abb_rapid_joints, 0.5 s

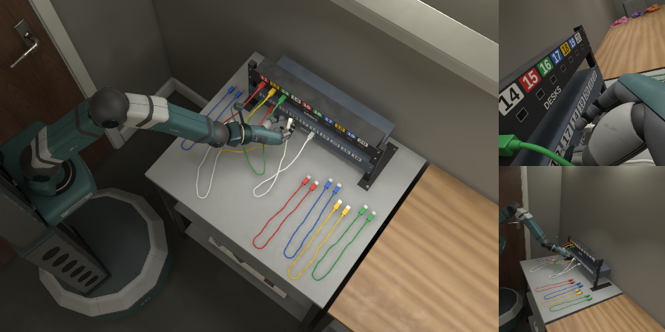R joints 31 42 99 -30 74, 702 -347 960, 90 13 -43, 15 -99 -1, 13, tips 15 27 124, 15 67 126, 6 44 74. Torso joints 573. Base. Camera 111 -866 2480, 25 29 -92, 75 -67 -1
MoveAbsJ [31.3,41.5,98.9,-30.4,74.5], vmax, fine, tool0;
g_MoveTo 13.4;
Set_thumb [15.0,27.0,124.2];
Set_index [15.2,67.1,125.6];
Set_middle [6.2,43.8,74.3];
Set_torso [572.9];
Set_base [0.0,0.0,0.0];

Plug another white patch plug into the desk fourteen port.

MoveAbsJ [30.7,51.0,97.2,-46.6,80.0], vmax, fine, tool0;
g_MoveTo 11.9;
Set_thumb [14.8,27.3,124.3];
Set_index [15.2,66.1,125.6];
Set_middle [6.1,43.8,73.6];
Set_base [-0.1,0.0,0.0];
